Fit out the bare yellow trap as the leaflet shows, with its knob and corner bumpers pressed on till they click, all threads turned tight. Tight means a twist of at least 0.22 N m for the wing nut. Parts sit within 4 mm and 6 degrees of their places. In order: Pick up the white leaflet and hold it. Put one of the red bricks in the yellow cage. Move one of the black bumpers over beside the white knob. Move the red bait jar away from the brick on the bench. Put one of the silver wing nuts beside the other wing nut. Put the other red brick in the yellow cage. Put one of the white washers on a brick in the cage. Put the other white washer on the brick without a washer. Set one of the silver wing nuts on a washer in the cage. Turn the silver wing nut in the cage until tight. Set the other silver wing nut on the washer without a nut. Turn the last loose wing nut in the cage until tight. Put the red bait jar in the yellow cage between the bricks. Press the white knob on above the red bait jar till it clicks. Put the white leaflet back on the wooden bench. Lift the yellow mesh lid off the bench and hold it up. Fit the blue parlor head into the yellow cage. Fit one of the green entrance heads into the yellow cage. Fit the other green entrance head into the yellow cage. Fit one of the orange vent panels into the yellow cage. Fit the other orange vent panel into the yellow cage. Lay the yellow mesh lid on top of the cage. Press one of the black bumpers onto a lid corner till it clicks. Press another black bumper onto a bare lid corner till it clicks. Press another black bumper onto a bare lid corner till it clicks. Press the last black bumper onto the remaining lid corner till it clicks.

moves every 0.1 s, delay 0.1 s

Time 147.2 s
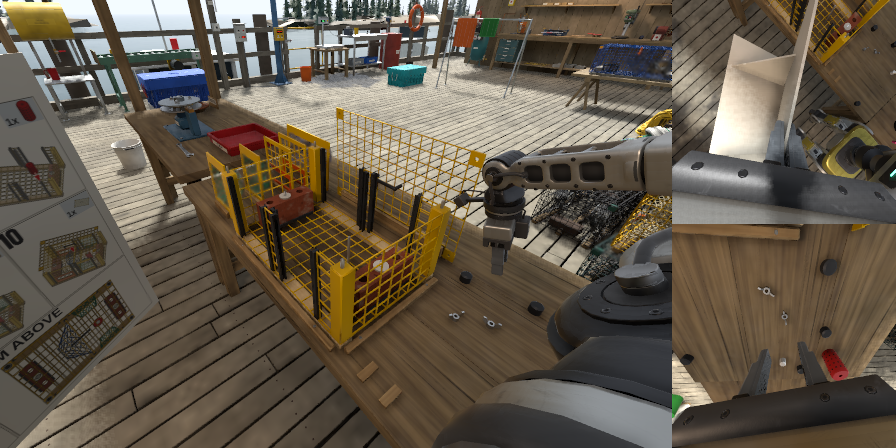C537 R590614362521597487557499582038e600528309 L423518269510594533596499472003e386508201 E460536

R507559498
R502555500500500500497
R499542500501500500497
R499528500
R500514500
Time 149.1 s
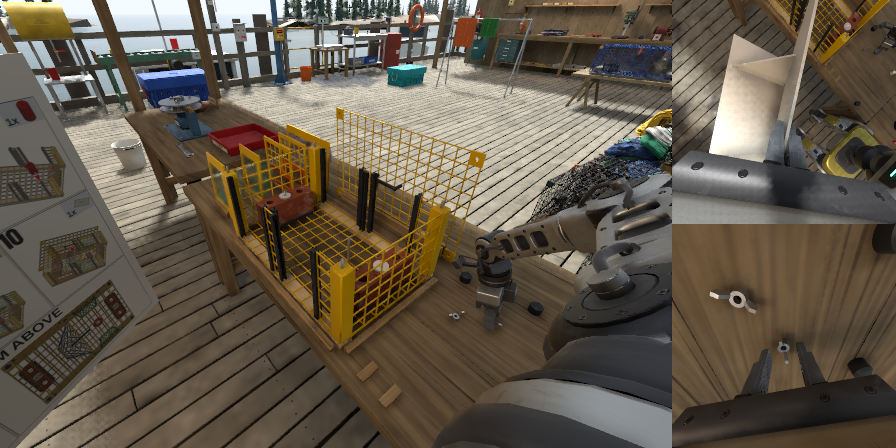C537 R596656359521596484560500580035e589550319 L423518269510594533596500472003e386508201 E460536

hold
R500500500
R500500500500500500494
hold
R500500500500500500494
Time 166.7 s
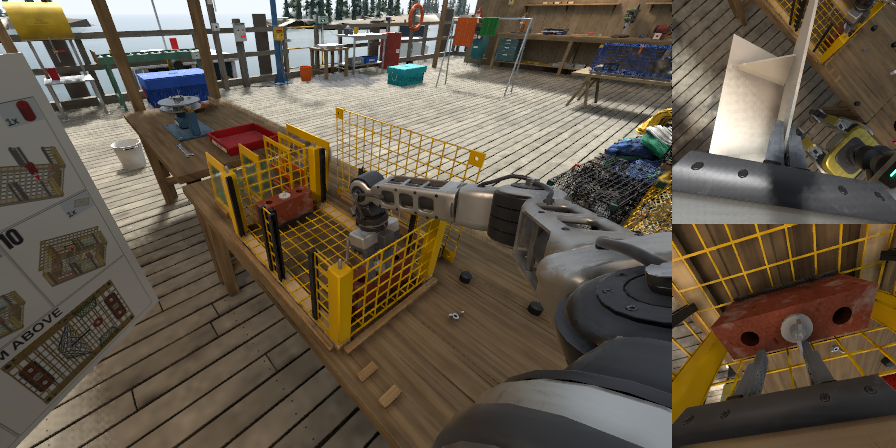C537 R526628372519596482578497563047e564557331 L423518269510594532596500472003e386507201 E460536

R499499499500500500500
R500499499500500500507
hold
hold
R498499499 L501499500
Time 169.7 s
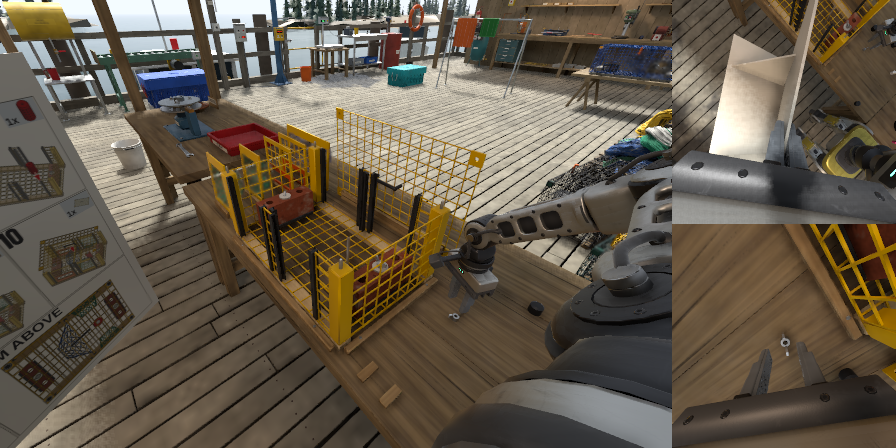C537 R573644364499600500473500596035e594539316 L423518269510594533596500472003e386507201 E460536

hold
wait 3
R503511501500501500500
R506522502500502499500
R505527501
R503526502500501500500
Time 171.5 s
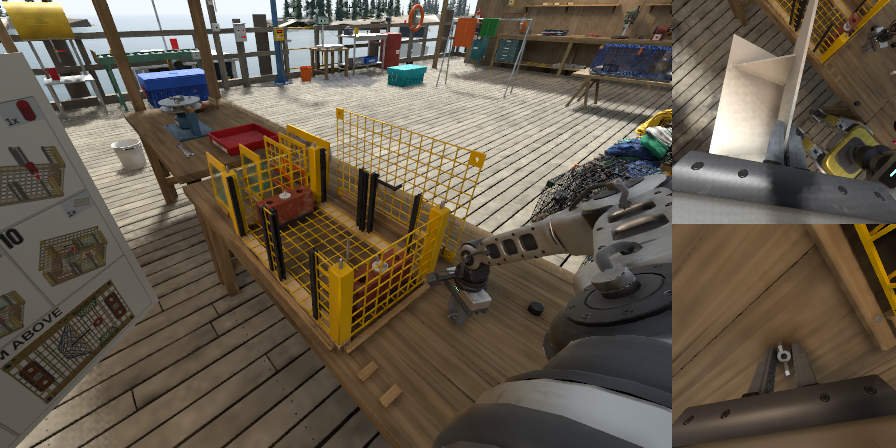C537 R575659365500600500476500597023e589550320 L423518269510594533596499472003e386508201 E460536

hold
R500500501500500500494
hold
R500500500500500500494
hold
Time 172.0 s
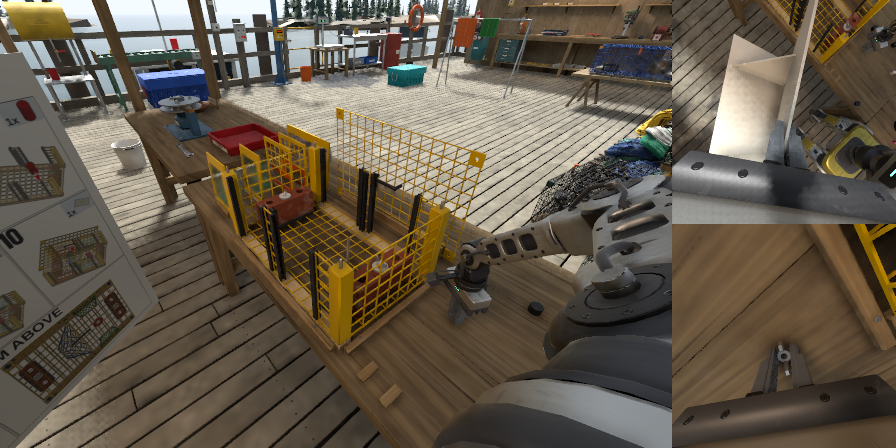C537 R575660365500600500476500597017e589550320 L423518269510594533596500472003e386508201 E460536

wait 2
R500487500
R500473500
R499459501500501500500
R496451501500502500500
R493444502500504500500
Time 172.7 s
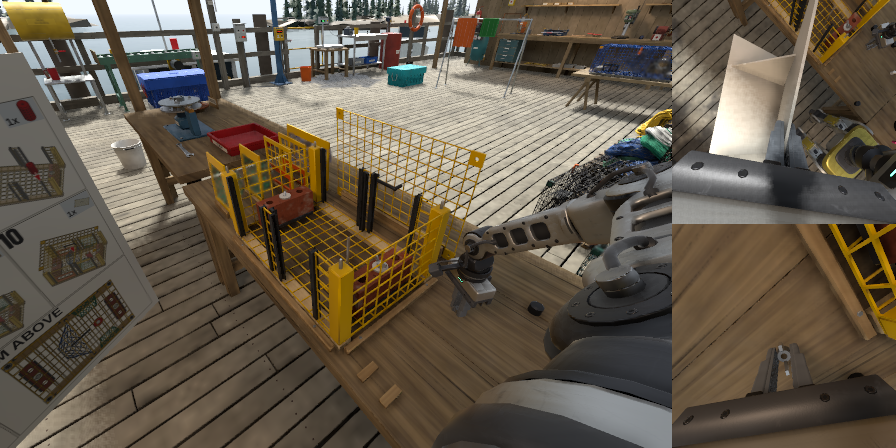C537 R575649365500600500477500597017e593543318 L423518269510594533596500472003e386508201 E460536

R488440502500507500500
R482439503499510500500e512482487
R477441503499513500500
R471444503500517501500
R467447503500520500500
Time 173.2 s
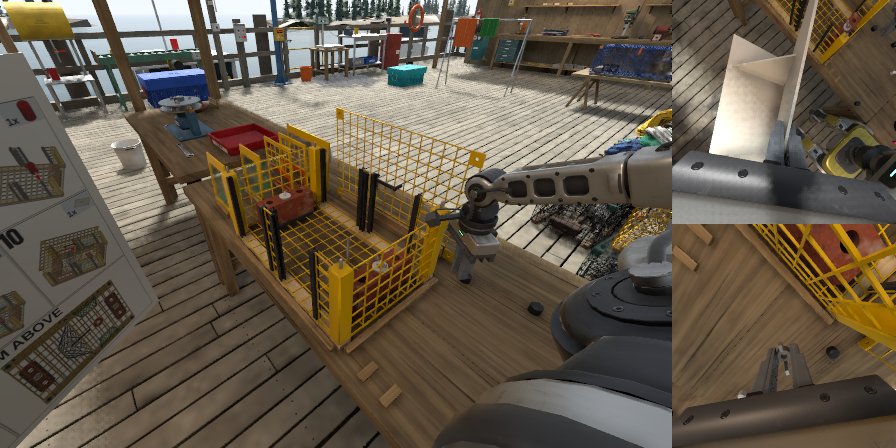C537 R566614366500600500495500600017e600530310 L423518269510594533596500472003e386508201 E460536

R462450507499521500500
R459455513499522500500
R455465522500524500500
R452474529500526500500
R450481534500526500500
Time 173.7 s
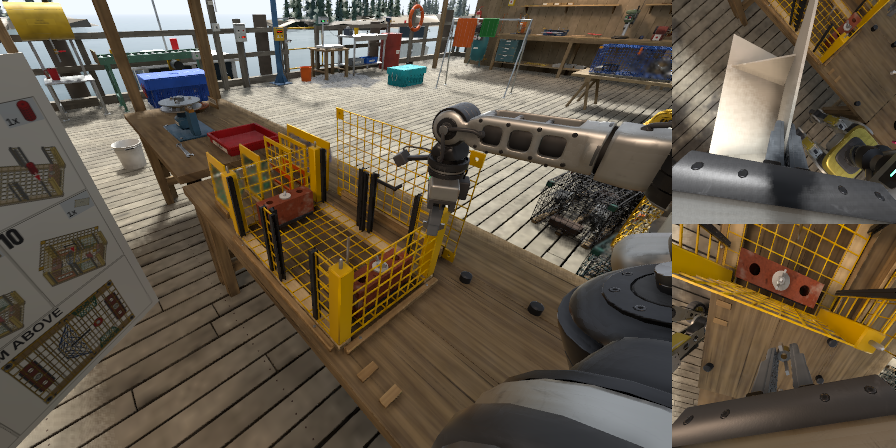C537 R547592372500600500532500595017e593535317 L423518269510594533596500472003e386508201 E460536

R450486536500525500500e445516536
R453489535501523500500
R458489532501520500500
R468492524501516500500
R479495517501511500500
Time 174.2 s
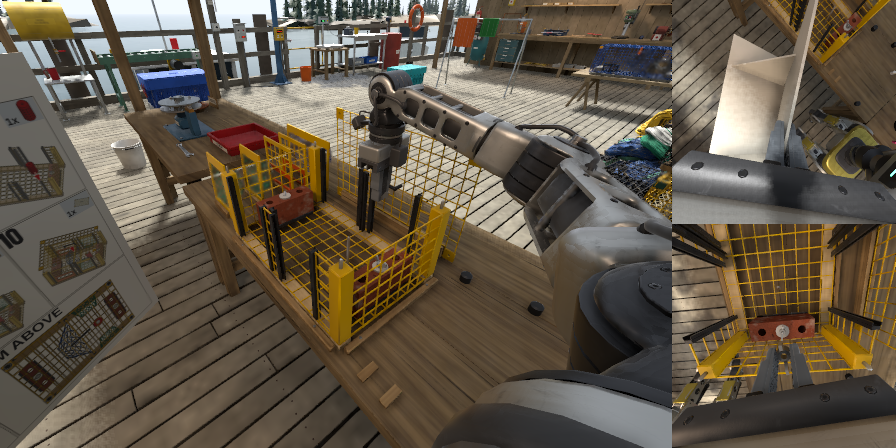C537 R521583390500600499569501572017e565543335 L423518269510594533596500472003e386507201 E460536

R490498509501506500500
R497500503
hold
hold
hold
hold
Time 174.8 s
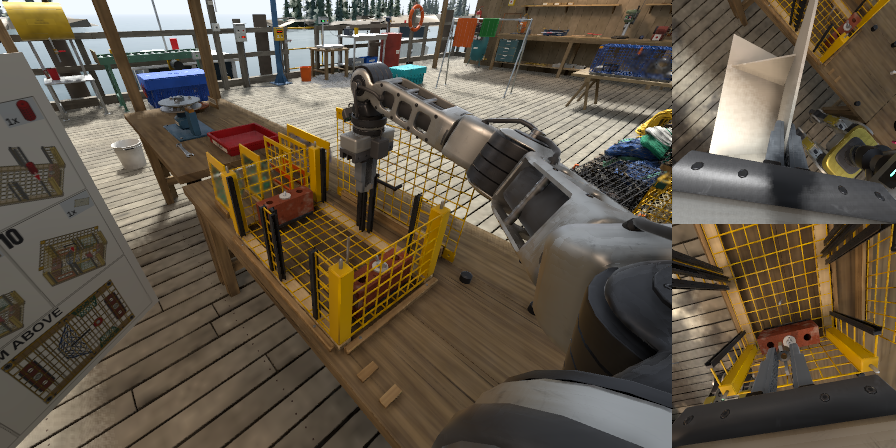C537 R515582395500600500577500564017e557542337 L423518269510594533596499472003e386507201 E460536

R501501501
hold
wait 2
B502500500
B509500500
B519500499
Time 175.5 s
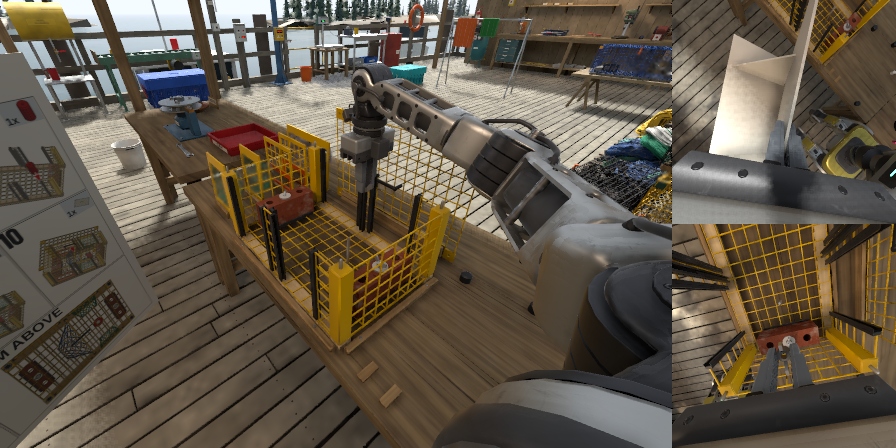C537 R516582395500600500577500564017e556542337 L423518269510594533596500472003e386508201 E460536

B530500499
B540500499
B548500500
B554500499
B559500499
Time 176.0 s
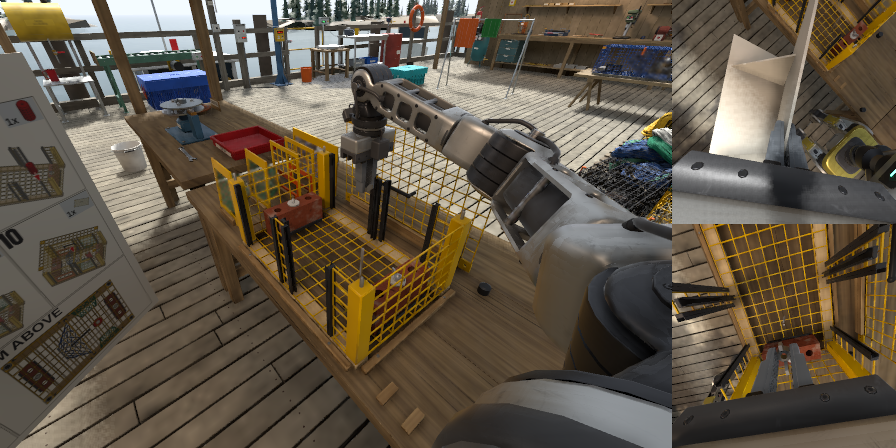C537 R515582395500600500577500564017e556542337 L423518269510594533596500472003e386508201 E460536

B564500499
B567500499
B568500499
B567500499
B565500499
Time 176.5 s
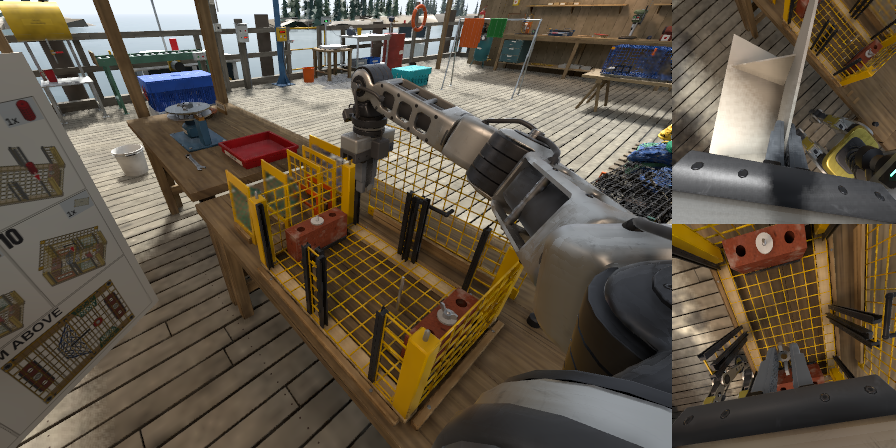C537 R516582395500600500577500564017e554542340 L423518269510594533596499472003e384507204 E460536

B562500499
B557500499
B550500499
B542500500
B534500500
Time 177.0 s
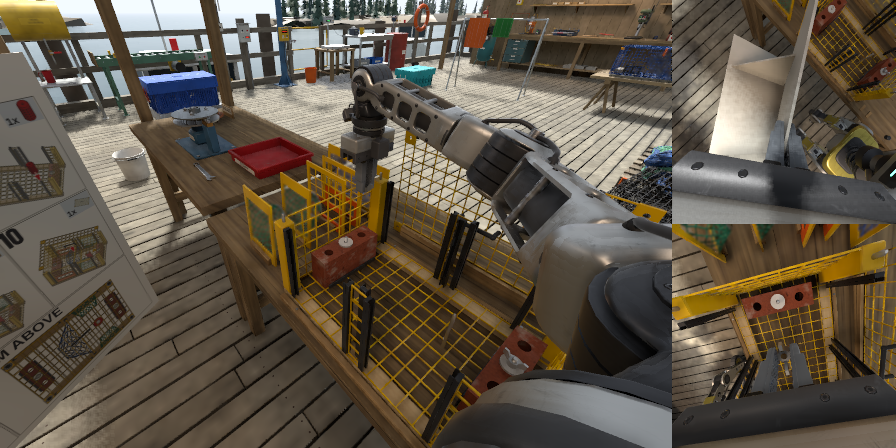C537 R516583395500600500577500564017e557542337 L423518269510594532596499472003e387507201 E460536

B525500500
B514500499
hold
hold
hold
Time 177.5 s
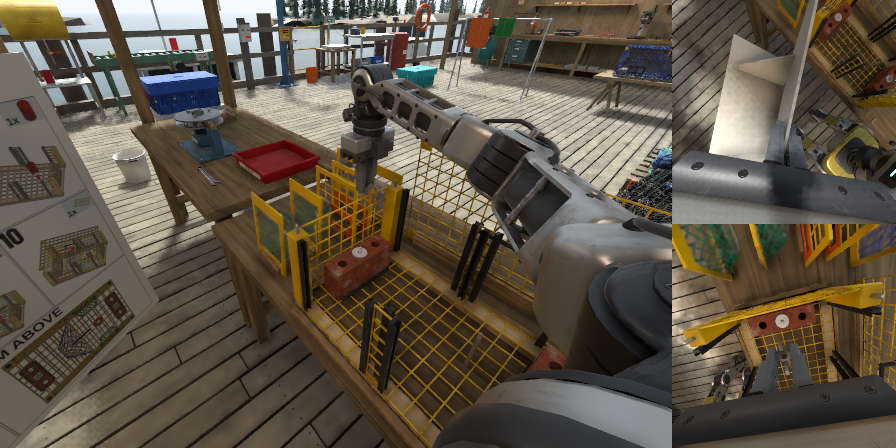C537 R516583395500600500577500564017e557542337 L423518269510594532596499472003e387507201 E460536

hold
hold
hold
hold
R500512500
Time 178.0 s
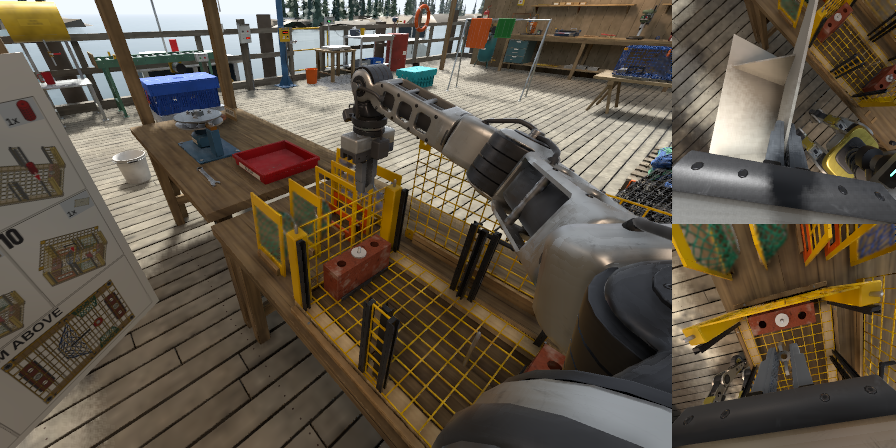C537 R516582395500600500577500564017e556542337 L423518269510594533596500472003e386508201 E460536

R500527499
R500541498
R499550498
R499553498
R499550499
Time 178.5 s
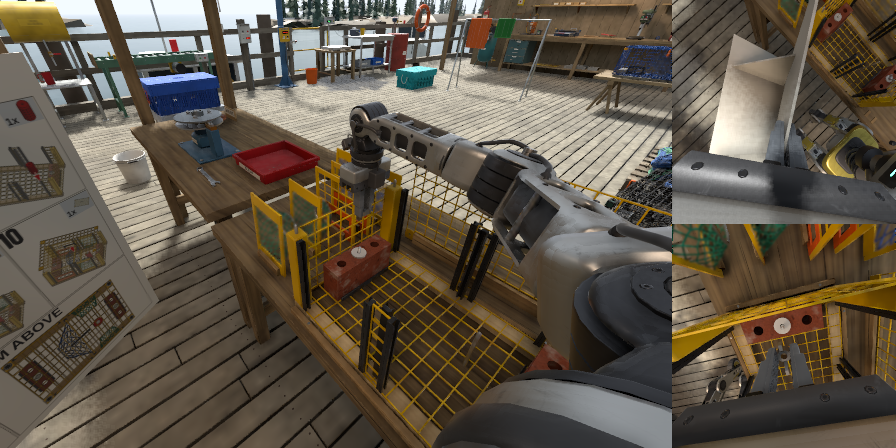C537 R515602394500600500577500564017e558548336 L423518269510594533596500472003e386507201 E460536

R499539499
R500527499
R500513499
hold
hold
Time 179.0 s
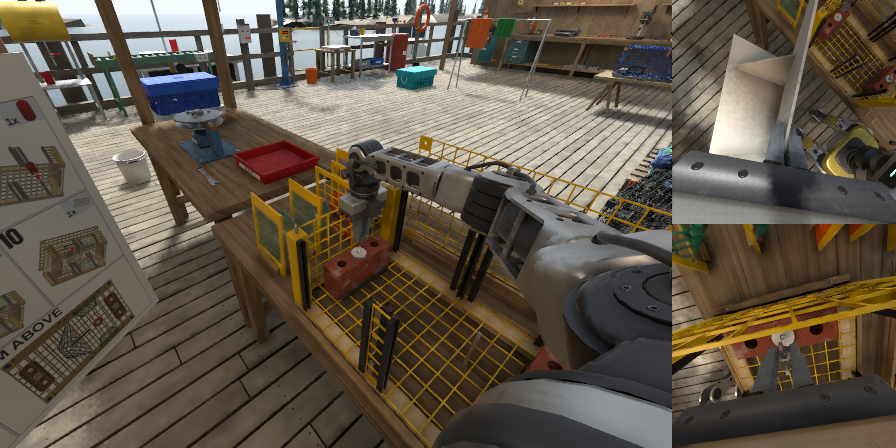C537 R515617394500600500577500564017e556555335 L423518269510594533596500472003e386507201 E460536

hold
hold
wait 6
R499507500500499500500
R498514501
R499516501
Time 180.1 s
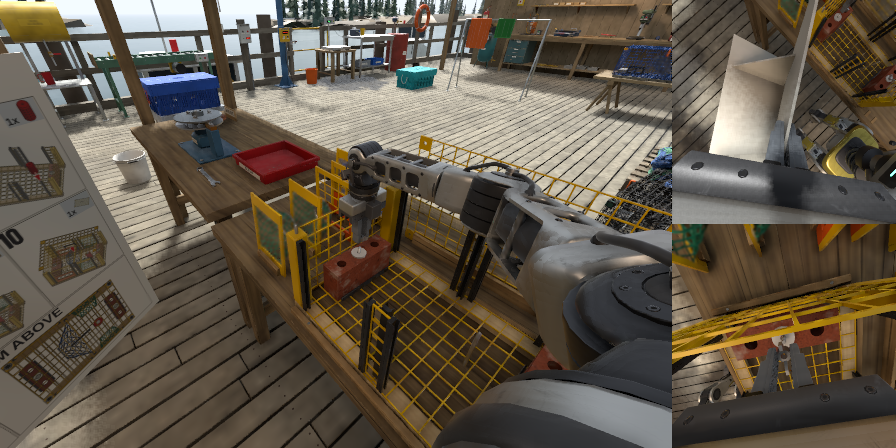C537 R515619394500600500576500565017e556555335 L423518269510594533596500472003e386507201 E460536

R500514500
R500508500
hold
hold
R500500500
R500502500
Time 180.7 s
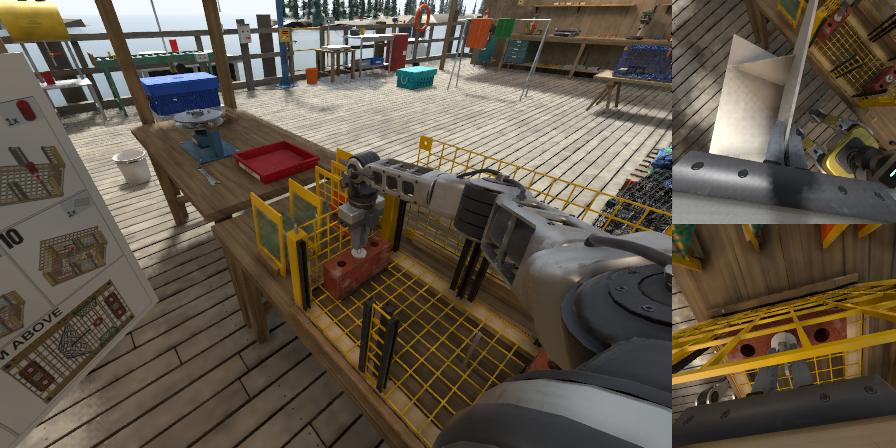C537 R514624394500600500576500565017e554557335 L423518269510594533596500472003e386507201 E460536

R500505500
R500506500
R500506500
R500506500
R500505500500500500527
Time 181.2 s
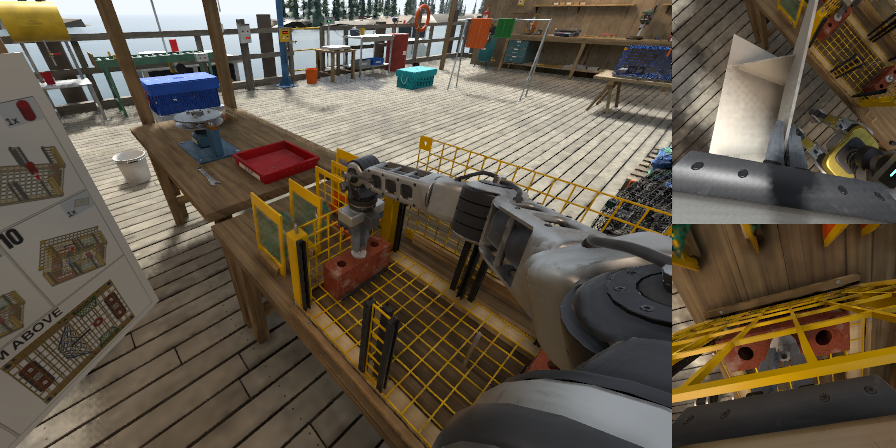C537 R514626394500600500576500565017e553558334 L423518269510594533596500472003e386507201 E460536

R500503499
hold
hold
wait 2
R497501498
R495502494
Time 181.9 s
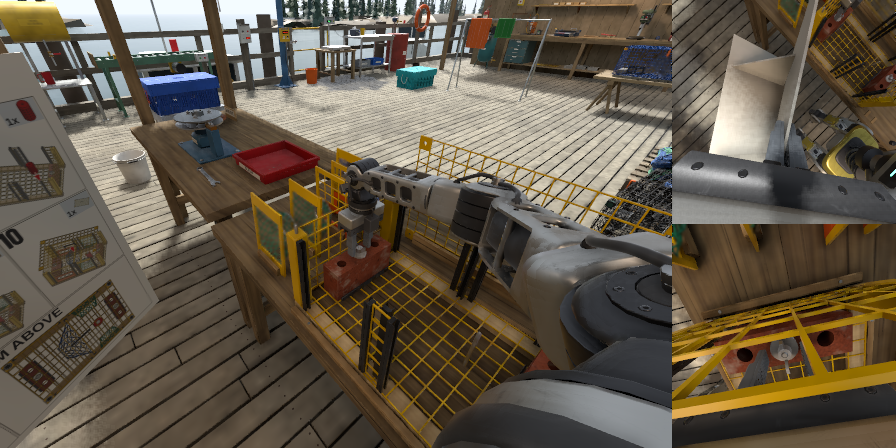C537 R514627394500600500576500565044e553559334 L423518269510594533596500472003e386507201 E460536

R500502488
R506500483
R503499482
R494500485
R488501489
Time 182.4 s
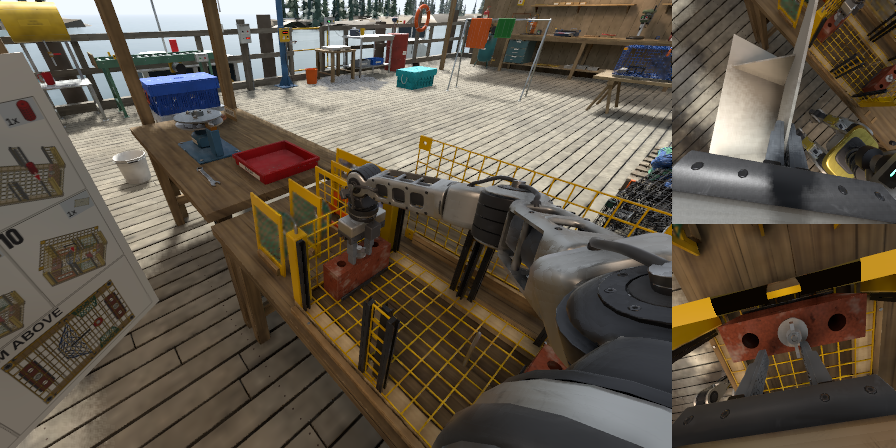C537 R514628386500600501576500565044e560559333 L423518269510594533596500472003e386508201 E460536

R484500492
R481500501
R480499510
R483500516
R487500519
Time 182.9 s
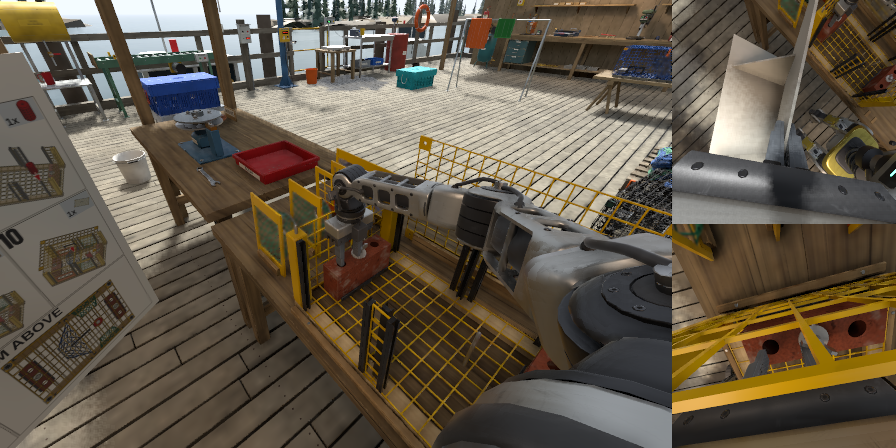C537 R505628388500600500576500565044e551560334 L423518269510594533596500472003e386507201 E460536

R498500519
R508499515
R514499512
R516499508
R518500498
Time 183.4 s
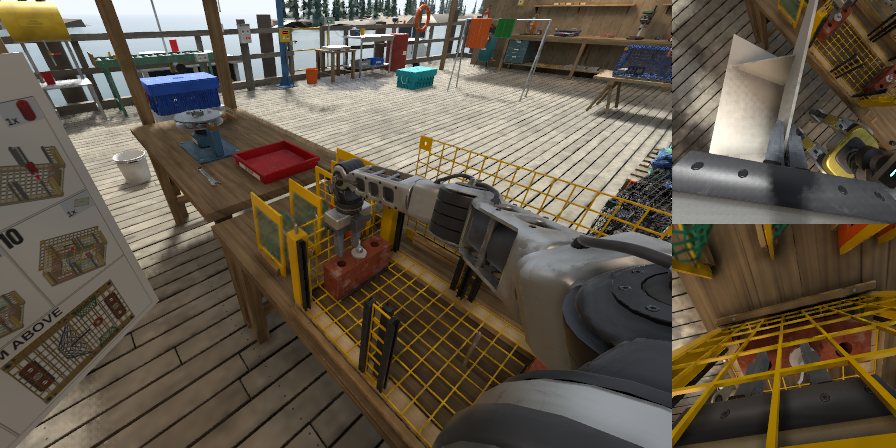C537 R508628395500600500576500565044e546559335 L423518269510594533596499472003e386507201 E460536

R519500488
R517500482
R512501480500500499500
R502501482
R492500485
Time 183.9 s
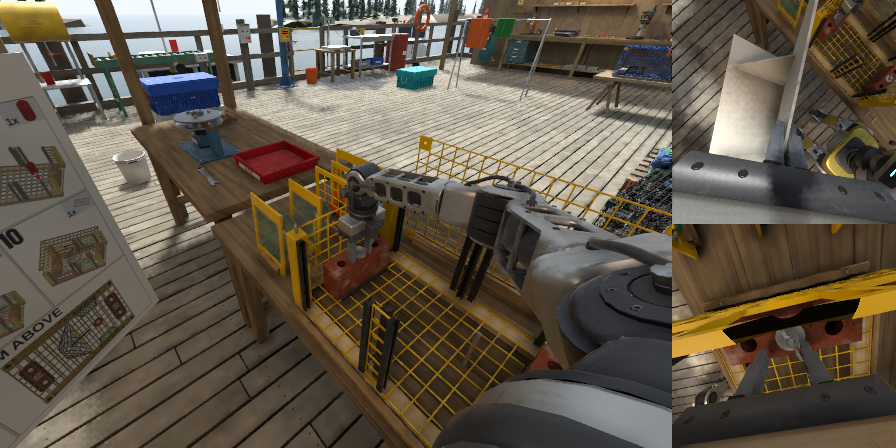C537 R515628388500600501576499565044e558559333 L423518269510594533596500472003e386508201 E460536

R487500488
R484500493
R481500503
R480500513
R484499517
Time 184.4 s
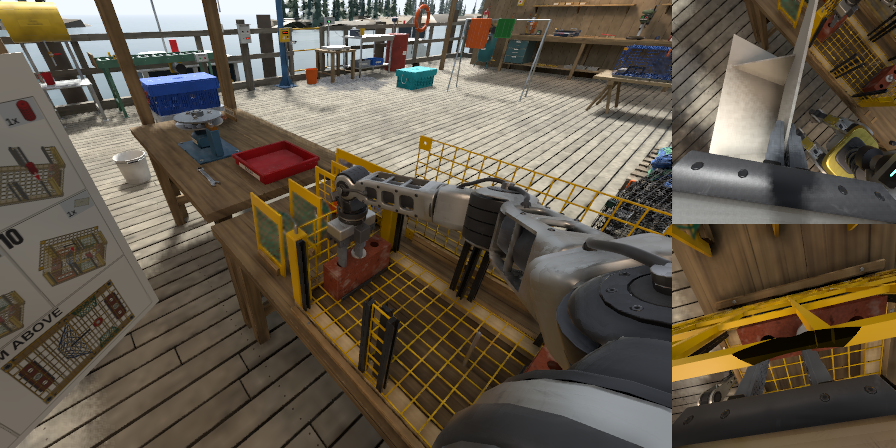C537 R507628387501600500576499565044e553560334 L423518269510594533596500472003e386507201 E460536

R489499518
R500500517
R509500515
R514500512
R514500508
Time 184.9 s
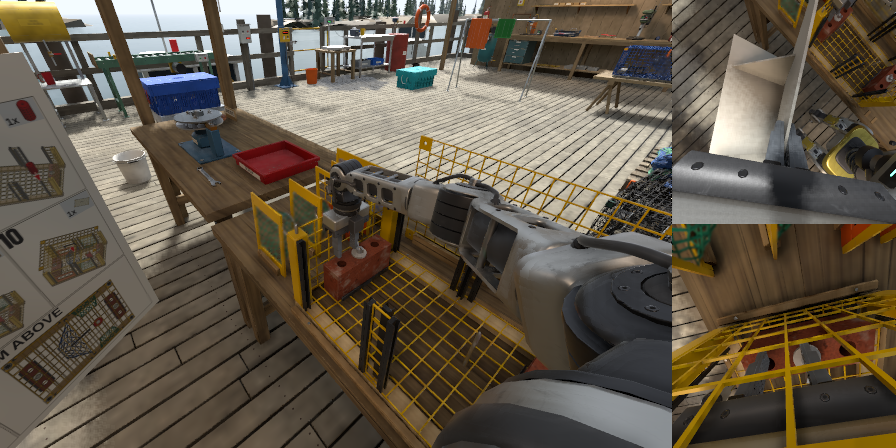C537 R507628395500600500576500565044e545559335 L423518269510594533596500472003e386507201 E460536

R510500504
hold
hold
hold
R509500492
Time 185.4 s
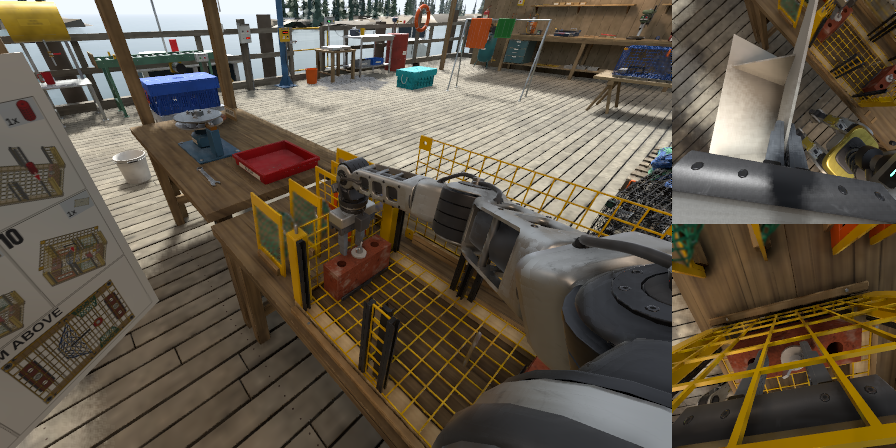C537 R509628396500600500576500565044e546559335 L423518269510594533596499472003e386507201 E460536

R516500484
R515500480
R510500481
R499500483
R490500485
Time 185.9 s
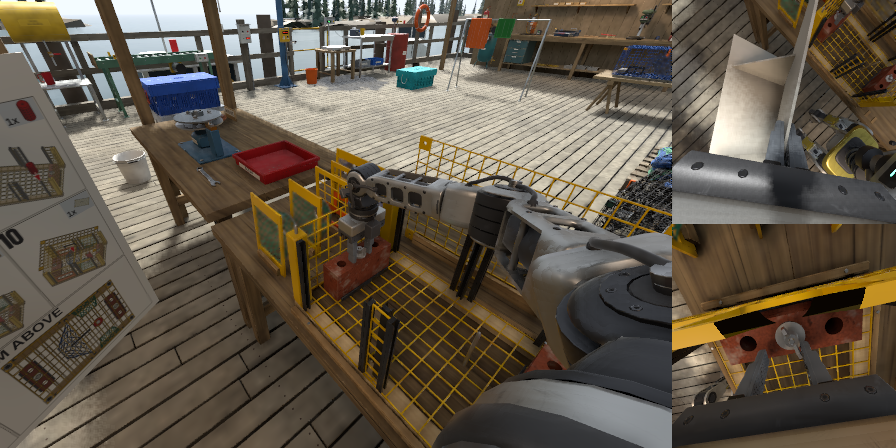C537 R515628388500600501576499565044e559559333 L423518269510594533596499472003e386508201 E460536

R486500489
R484500494
R481500505
R480500515
R485499518
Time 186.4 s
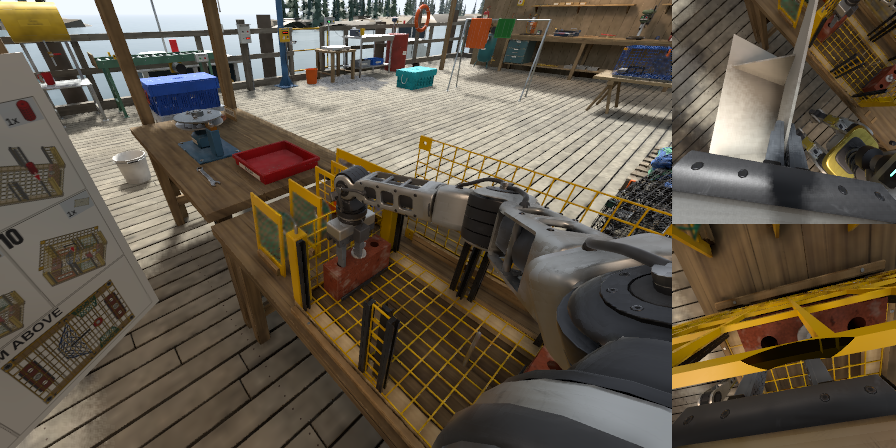C537 R507628386501600500576499565044e556560333 L423518269510594533596500472003e386508201 E460536

R491499518
R502500517
R510500515
R514500511
R516500505
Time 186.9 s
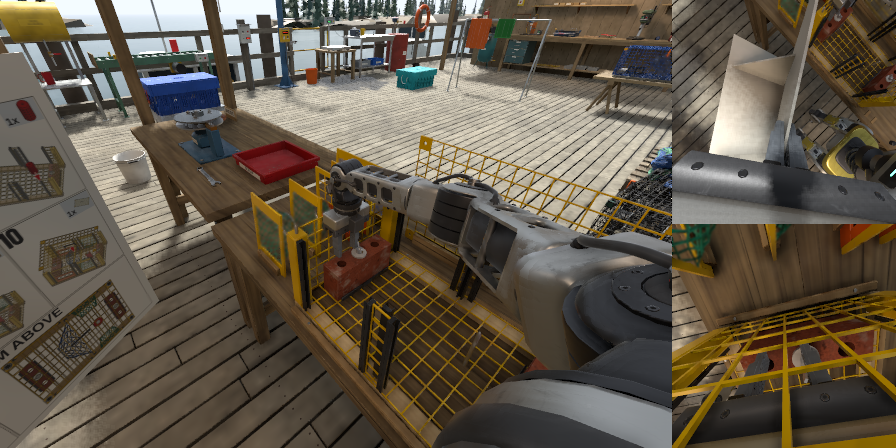C537 R506628394500600500576500565044e545559335 L423518269510594533596500472003e386507201 E460536

R519500494
R520500484
R516500481
R508500482
R497500484
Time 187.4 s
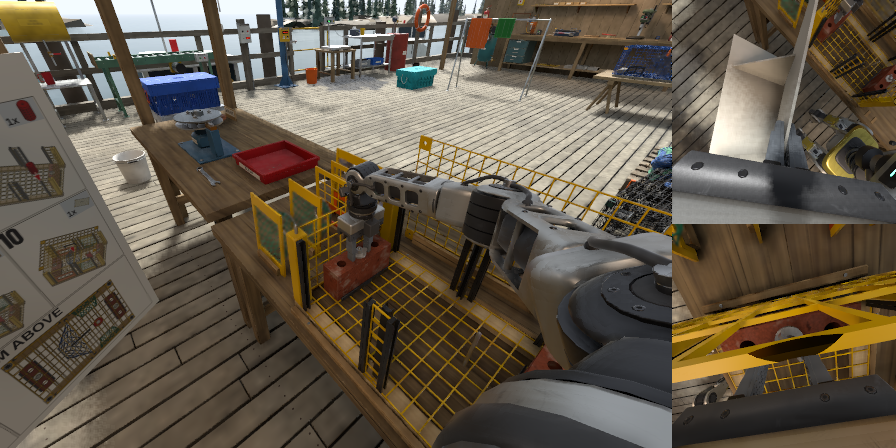C537 R514628389500600501576499565044e557559333 L423518269510594533596500472003e386508201 E460536

R489500485
R486500489
R484500495
R481500506
R480500516
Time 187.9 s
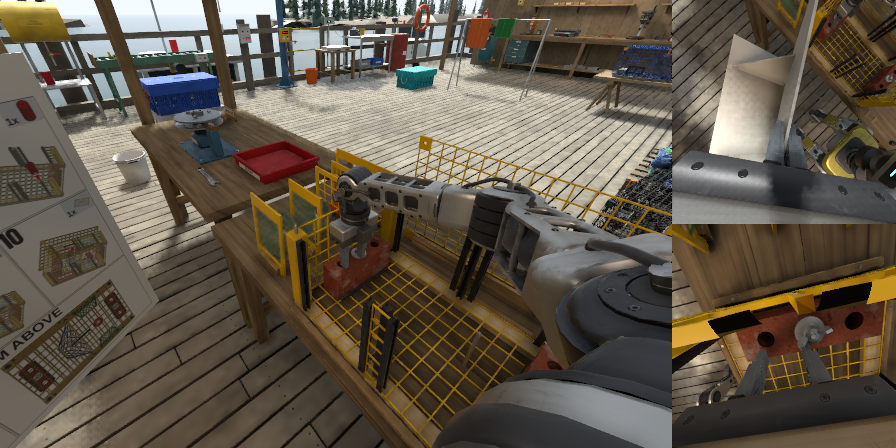C537 R509628385501600500576499565044e558559333 L423518269510594533596500472003e386508201 E460536

R485500519
R492500518
R505500516
R513499514
R515499510
